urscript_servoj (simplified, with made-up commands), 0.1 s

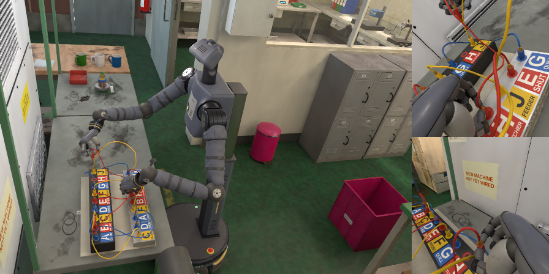R joints 47 4 -37 69 62 -58 11, 614 105 155, -24 60 -76, 86 49 12, 2, tips 18 34 107, 19 57 108, 7 45 63, -10 43 56, -22 41 51. L joints -1 39 -2 113 58 -72 -10, 444 263 50, -9 -15 -98, -86 50 1, 0, tips 18 -35 106, 19 -55 107, 7 -43 69, -10 -41 61, -22 -40 55. Torso joints 783. Base. Camera 569 1496 1237, -29 -78 -55, -96 26 14
right: servoj([0.8147, 0.0637, -0.6443, 1.2072, 1.0875, -1.0068, 0.1880])
right: rq_move(249)
right: set_thumb([0.018, 0.034, 0.107])
right: set_index([0.019, 0.057, 0.108])
right: set_middle([0.007, 0.045, 0.063])
right: set_ring([-0.010, 0.043, 0.056])
right: set_little([-0.022, 0.041, 0.051])
left: servoj([-0.0139, 0.6810, -0.0384, 1.9772, 1.0083, -1.2537, -0.1819])
left: rq_move(255)
left: set_thumb([0.018, -0.035, 0.106])
left: set_index([0.019, -0.055, 0.107])
left: set_middle([0.007, -0.043, 0.069])
left: set_ring([-0.010, -0.041, 0.061])
left: set_little([-0.022, -0.040, 0.055])
set_torso([0.783])
set_base([0.000, 0.000, 0.0000])

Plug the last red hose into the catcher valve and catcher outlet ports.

right: servoj([0.8231, 0.0319, -0.6484, 1.1861, 1.0776, -0.9871, 0.1938])
right: rq_move(255)
right: set_thumb([0.019, 0.046, 0.100])
right: set_index([0.021, 0.045, 0.101])
right: set_little([-0.021, 0.041, 0.051])
left: servoj([-0.0151, 0.6804, -0.0421, 1.9700, 1.0075, -1.2549, -0.1862])
left: set_thumb([0.017, -0.040, 0.105])
left: set_index([0.019, -0.050, 0.105])
left: set_ring([-0.010, -0.041, 0.062])
left: set_little([-0.021, -0.040, 0.055])
set_base([0.000, 0.000, 0.0001])
